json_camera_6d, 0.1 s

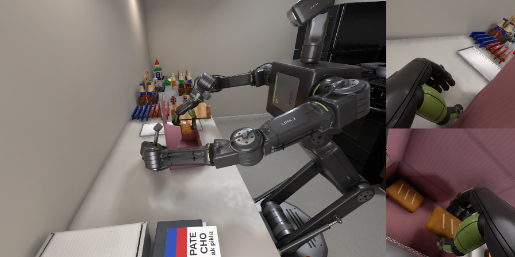R -34 -4 847, 5 89 44, -99 11 -10, 46, tips 16 15 124, 21 76 125, 4 76 125, -13 75 121, -28 72 109. L -150 81 820, 37 6 93, 92 12 -37, 36, tips 15 -22 124, 21 -73 125, 4 -72 126, -13 -73 121, -28 -74 109. Base. Camera 1312, -5 -90 -44
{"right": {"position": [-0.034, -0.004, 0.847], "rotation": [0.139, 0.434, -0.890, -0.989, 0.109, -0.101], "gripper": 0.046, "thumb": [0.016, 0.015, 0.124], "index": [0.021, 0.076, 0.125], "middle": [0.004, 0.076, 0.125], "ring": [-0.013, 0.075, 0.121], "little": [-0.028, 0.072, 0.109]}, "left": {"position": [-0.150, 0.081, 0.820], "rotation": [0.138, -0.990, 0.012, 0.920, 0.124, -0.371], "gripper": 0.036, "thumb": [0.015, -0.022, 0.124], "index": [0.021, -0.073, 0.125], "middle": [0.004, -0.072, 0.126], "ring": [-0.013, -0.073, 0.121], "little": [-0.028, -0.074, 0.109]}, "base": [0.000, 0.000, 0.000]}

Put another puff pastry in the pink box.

{"right": {"position": [-0.046, 0.021, 0.858], "rotation": [0.139, 0.440, -0.887, -0.990, 0.030, -0.140], "gripper": 0.032, "thumb": [0.015, 0.020, 0.124], "index": [0.021, 0.073, 0.125], "middle": [0.004, 0.075, 0.124], "ring": [-0.013, 0.074, 0.121], "little": [-0.028, 0.072, 0.109]}, "left": {"position": [-0.150, 0.081, 0.820], "rotation": [0.138, -0.990, 0.012, 0.920, 0.124, -0.371], "gripper": 0.036, "thumb": [0.015, -0.021, 0.124], "index": [0.021, -0.073, 0.125], "middle": [0.004, -0.072, 0.126], "ring": [-0.013, -0.073, 0.121], "little": [-0.028, -0.074, 0.109]}, "base": [0.000, 0.000, 0.000]}
